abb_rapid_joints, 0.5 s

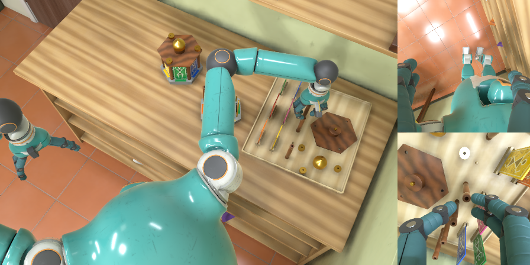R joints 107 48 106 105 85 88 -14, 176 -646 137, 0 0 -100, 44 90 0, 20, tips 0 -19 146, 12 18 147, -12 18 147. L joints 131 72 -58 121 -47 106 -1, 300 146 377, 0 0 -100, 0 -100 0, 126, tips 0 75 145, 12 -74 147, -12 -74 147. Torso joints 436. Base. Camera -225 -51 1257, 41 -19 -89, -47 -88 -3
T_ROB_R: MoveAbsJ [106.7,48.3,105.9,104.7,84.5,87.9,-13.8], vmax, fine, tool0;
T_ROB_R: g_MoveTo 20.4;
T_ROB_R: Set_thumb [0.0,-19.2,145.6];
T_ROB_R: Set_index [11.5,18.4,146.5];
T_ROB_R: Set_middle [-11.5,18.3,146.7];
T_ROB_L: MoveAbsJ [130.8,71.6,-58.0,120.5,-46.7,106.2,-1.1], vmax, fine, tool0;
T_ROB_L: g_MoveTo 126.1;
T_ROB_L: Set_thumb [0.0,75.1,145.4];
T_ROB_L: Set_index [11.5,-74.1,146.5];
T_ROB_L: Set_middle [-11.5,-74.1,146.5];
Set_torso [436.0];
Set_base [0.0,0.0,0.0];

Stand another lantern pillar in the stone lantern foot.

T_ROB_R: MoveAbsJ [104.3,47.8,110.6,105.1,87.4,85.0,-14.2], vmax, fine, tool0;
T_ROB_R: g_MoveTo 20.8;
T_ROB_R: Set_thumb [0.0,-19.5,145.6];
T_ROB_R: Set_index [11.5,18.7,146.3];
T_ROB_R: Set_middle [-11.5,18.2,146.8];
Set_base [0.3,-0.1,0.0];
